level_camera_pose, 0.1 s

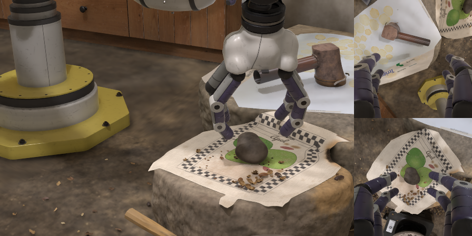R 154 512 1182, -1 97 25, 100 0 5, 99, tips 30 -62 234, 29 62 235, -29 63 234, -29 -63 234. L 244 315 1603, 0 100 0, -79 0 -61, 202, tips 29 117 235, 29 -117 235, -29 -117 235, -29 117 235. Camera 813, -1 39 92, 100 3 0
R539628546499597525600500505099t500500500i500500500m500500500r500500500 L561579651500600500421500439202t500500500i500500500m500500500r500500500

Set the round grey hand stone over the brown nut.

R539617544498597525600501505100i500500499m500500499
